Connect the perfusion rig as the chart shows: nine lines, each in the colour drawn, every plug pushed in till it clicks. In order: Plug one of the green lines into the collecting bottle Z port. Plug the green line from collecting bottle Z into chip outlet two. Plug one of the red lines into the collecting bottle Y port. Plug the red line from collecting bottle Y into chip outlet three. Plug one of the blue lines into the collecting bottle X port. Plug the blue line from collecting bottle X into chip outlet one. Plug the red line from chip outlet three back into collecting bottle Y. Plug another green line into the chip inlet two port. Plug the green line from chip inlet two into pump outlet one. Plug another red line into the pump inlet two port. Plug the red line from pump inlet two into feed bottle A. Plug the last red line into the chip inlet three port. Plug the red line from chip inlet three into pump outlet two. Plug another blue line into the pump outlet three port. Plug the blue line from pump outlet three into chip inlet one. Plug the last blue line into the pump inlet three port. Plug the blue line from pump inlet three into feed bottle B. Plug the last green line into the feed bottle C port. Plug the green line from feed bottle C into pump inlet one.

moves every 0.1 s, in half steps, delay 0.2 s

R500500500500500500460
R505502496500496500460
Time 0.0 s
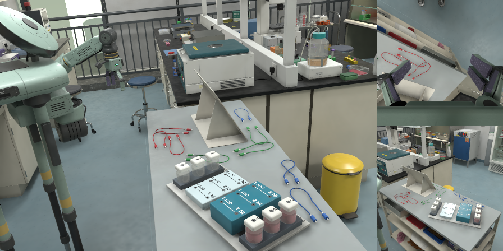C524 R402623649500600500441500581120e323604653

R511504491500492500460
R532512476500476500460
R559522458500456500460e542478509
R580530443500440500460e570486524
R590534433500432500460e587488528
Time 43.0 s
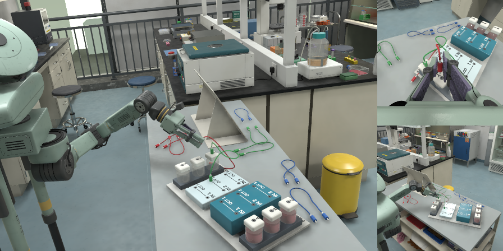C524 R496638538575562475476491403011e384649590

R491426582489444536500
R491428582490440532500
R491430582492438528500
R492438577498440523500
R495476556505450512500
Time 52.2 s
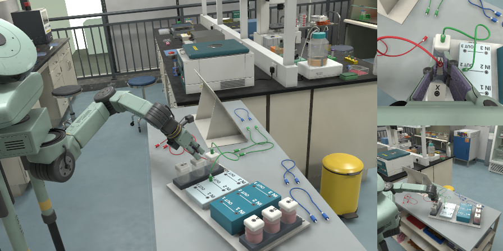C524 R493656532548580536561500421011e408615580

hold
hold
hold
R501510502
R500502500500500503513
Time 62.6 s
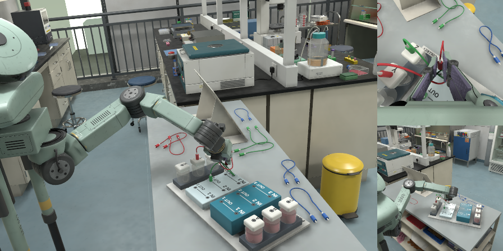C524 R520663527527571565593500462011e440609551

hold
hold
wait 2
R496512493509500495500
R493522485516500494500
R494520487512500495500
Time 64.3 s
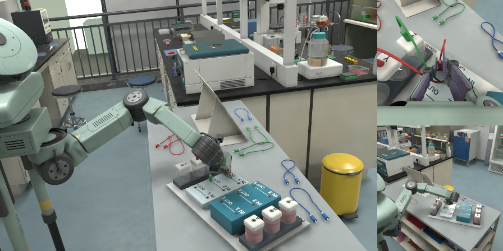C524 R518668523528569567593499462012e442611550

R500506503468500514500
R501506502478500508500
hold
hold
R499508496
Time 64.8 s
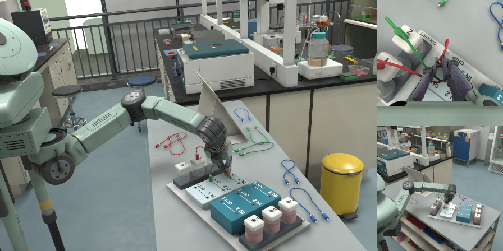C524 R518668524520586548593499462011e439614555

R496508493
hold
R499508496
hold
hold
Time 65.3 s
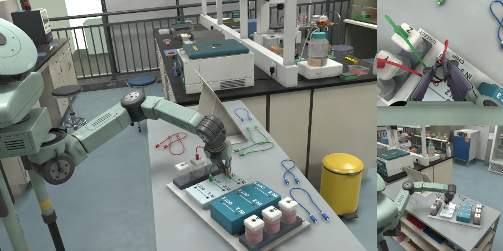C524 R518668523520585548593499462011e439614555

hold
R500508500498500501494
R500508500498500501494
R500508500500500503494
hold
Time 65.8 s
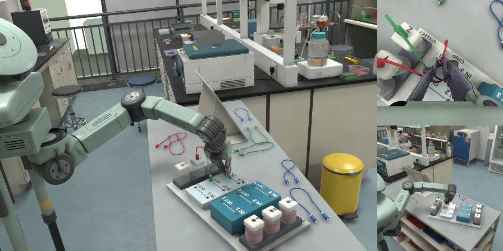C524 R518668523520585548593499462011e439614555

R500512500
R500518500
R500524500
R500528500
R500528500
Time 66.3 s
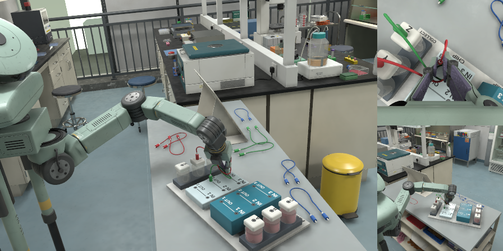C524 R518669522520585549593500462011e440614554

R500522500
hold
hold
R501512502
R501504502495500504513
R501502502
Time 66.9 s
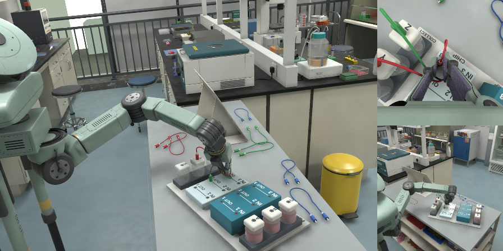C524 R518669522520585549593500462011e440614554

hold
hold
R499498498
R500496497
R498488494
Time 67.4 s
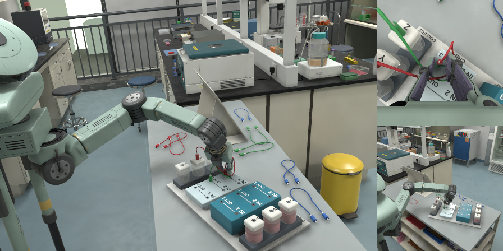C524 R518669522519586547593500462024e440614554

R493470485
R492450475
R497436463494496500500
R509436455484490500500
R537460442469480503500
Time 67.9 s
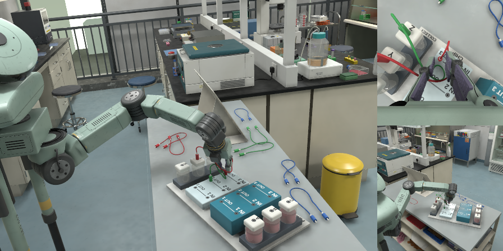C524 R517661518519586547593500462024e440610551

R564490433454468505500
R577516430451464507500
R573520435454466508500
R555516448465474506500
R529512473481484503500
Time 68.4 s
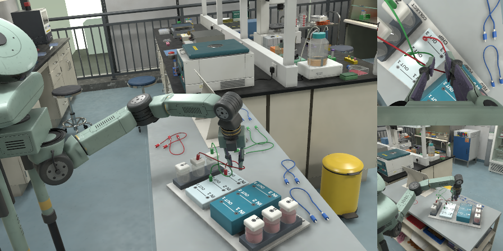C524 R530656503506598519599496487022e452616535

R512504492
hold
hold
R500500500
hold
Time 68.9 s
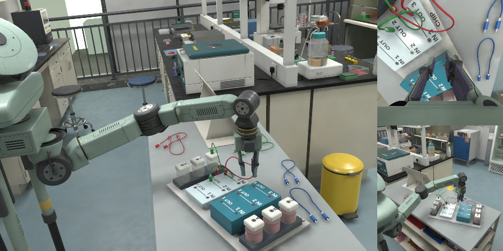C524 R536658497502600506600498497024e454618530

B507503500
B519509500
B532515501
B543519501
B551522501
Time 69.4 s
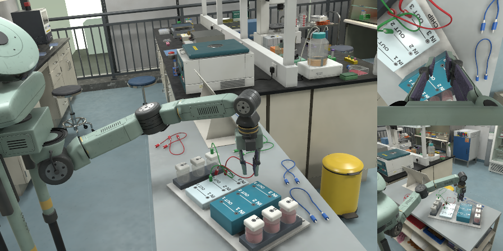C524 R540657500503600507600497497024e461618534

B553523501
B552523501
B546521501
B538517501
B524511500
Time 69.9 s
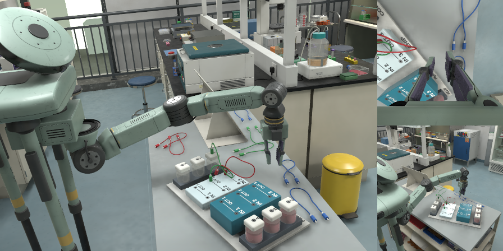C524 R566658516503600507600497498024e486618550

R497496497500500500500 B511505500
R497496497
hold
hold
hold
